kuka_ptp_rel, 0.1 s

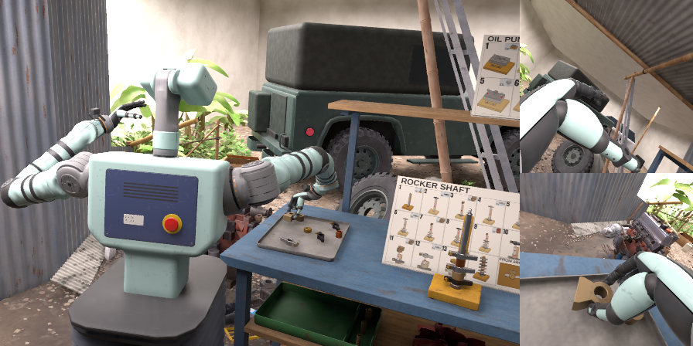R joints 95 49 -138 44 -142 -65 -50, 626 -298 41, -23 31 -92, 80 61 0, 14, tips 13 21 104, 14 57 105, 6 36 56. L joints 24 65 12 120 108 -19 63, 483 255 429, 22 -96 15, -89 -26 -37, 81, tips 13 10 103, 18 -89 104, 3 -89 105. Torso joints 238. Base. Camera -983 -385 633, 96 13 -26, 15 -99 5

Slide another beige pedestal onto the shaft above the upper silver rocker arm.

R: PTP_REL {A1 3.98, A2 6.10, A3 -1.33, A4 10.34, A5 -2.24, A6 9.66, A7 -3.69}
R: GRIP(0.0)
L: PTP_REL {A1 -0.01, A2 -0.05, A3 0.02, A4 0.01, A5 -0.01, A6 -0.04, A7 0.00}
